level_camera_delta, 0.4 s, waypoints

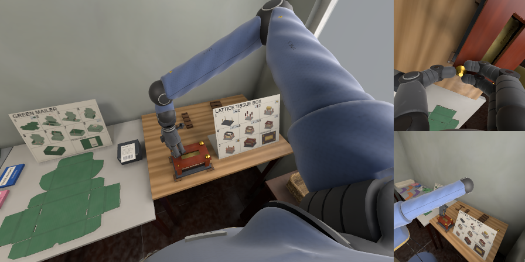R -126 660 446, 0 100 -1, 68 0 -74, 12, tips 0 -18 158, 15 18 160, -15 15 160. Base. Head -19 48. Camera 1587, 0 75 67, 100 0 0

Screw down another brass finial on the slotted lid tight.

R502500501500583500488t500516491i500483491m500487492 B500500500 E502499
